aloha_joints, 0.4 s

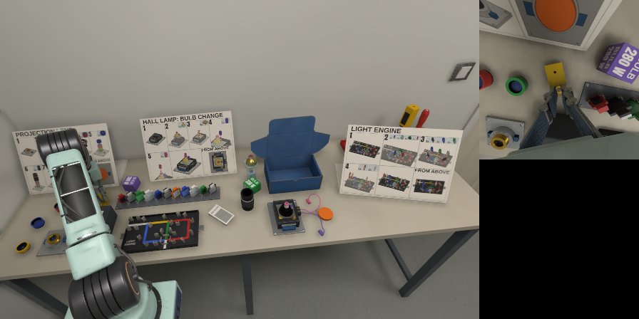R joints -23 60 11 68 -10 53 9, 573 306 37, -1 1 -100, 43 -90 -2, 12. Torso joints 440. Base. Camera -201 -284 896, 73 -3 -68, -9 -99 -5
[-0.403, 1.053, 0.185, 1.191, -0.180, 0.919, 0.165, 0.09, 0.440, 0.000, 0.000, 0.000]

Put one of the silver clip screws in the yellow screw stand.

[-0.391, 1.005, 0.189, 1.202, -0.174, 0.957, 0.154, 0.09, 0.440, 0.000, 0.000, 0.000]
